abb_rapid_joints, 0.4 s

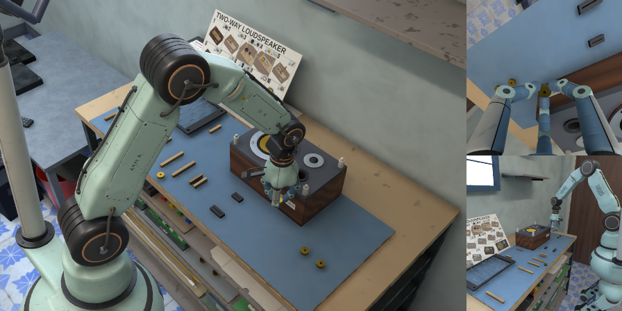R joints 14 22 111 3 40 -49, 435 -106 132, 1 0 -100, 84 54 1, 16, tips 0 -15 146, 14 8 146, -15 9 146. Torso joints 288. Base. Camera -233 -644 1115, 49 52 -70, 73 -68 0
MoveAbsJ [13.5,22.3,110.7,2.9,39.9,-48.5], vmax, fine, tool0;
g_MoveTo 16.4;
Set_thumb [0.0,-14.6,145.8];
Set_index [14.0,7.8,145.7];
Set_middle [-15.4,9.1,145.8];
Set_torso [287.8];
Set_base [0.0,0.0,0.0];

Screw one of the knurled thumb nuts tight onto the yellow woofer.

MoveAbsJ [8.6,21.9,103.2,1.2,47.9,-65.9], vmax, fine, tool0;
g_MoveTo 1.6;
Set_thumb [0.0,-4.9,141.0];
Set_index [2.0,2.9,139.7];
Set_middle [-2.3,1.4,138.6];
